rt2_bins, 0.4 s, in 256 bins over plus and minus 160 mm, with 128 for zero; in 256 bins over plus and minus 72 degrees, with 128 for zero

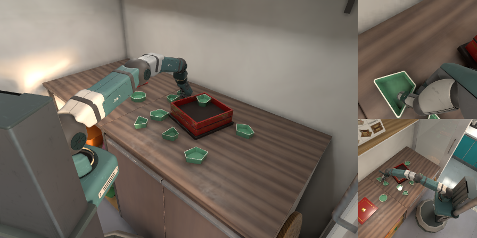R 820 -137 14, 42 52 -74, -5 -80 -59, 0, tips 41 45 121, 18 49 122, 5 40 64. Base. Camera -333 -409 640, 81 20 -56, 25 -97 1

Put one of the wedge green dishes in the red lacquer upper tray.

0 128 128 128 128 128 128 255 117 137 125 129 127 128 128 128 128 128 128 128
